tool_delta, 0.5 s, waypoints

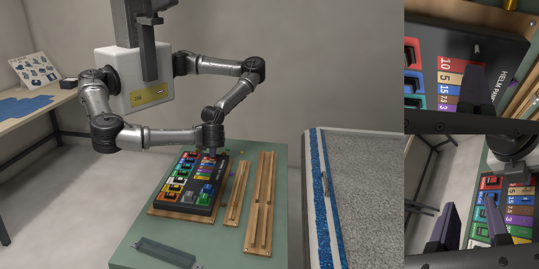R -24 504 1013, -28 43 86, 91 41 9, 33. L 32 645 1134, 0 100 1, 97 0 -25, 0. Base. Camera 705, -1 44 90, 100 2 0

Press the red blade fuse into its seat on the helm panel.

L502499513500500500500
